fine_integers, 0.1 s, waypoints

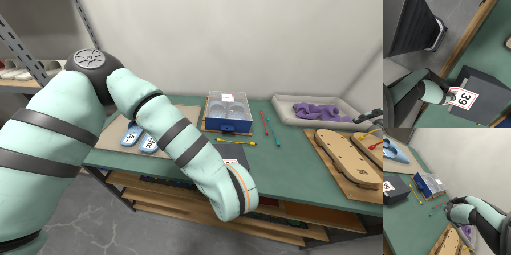R 413 -300 1114, 14 4 -99, 96 26 14, 0, tips 28 67 79, 24 92 102, 4 33 54. L 408 -54 921, 89 -24 -39, 42 6 91, 0, tips 13 -34 105, 17 -44 105, 3 -44 106. Base. Head 11 30. Camera 192 16 1301, 73 17 -67, 19 -98 -4
41282,-30016,111393,18525,24238,1684,0,2767,6744,7858,2420,9235,10193,436,3340,5446,40769,-5365,92081,15170,13778,7233,0,1290,-3402,10501,1714,-4378,10483,319,-4357,10572,0,0,0,1978,5229

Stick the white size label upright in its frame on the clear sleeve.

41301,-30121,111447,18431,24284,1612,0,2730,6544,7894,2425,9197,10212,420,3342,5447,41262,-5294,93800,15076,13872,7222,72,1299,-3899,10242,1696,-4139,10374,330,-4026,10432,15,-18,0,1866,5229
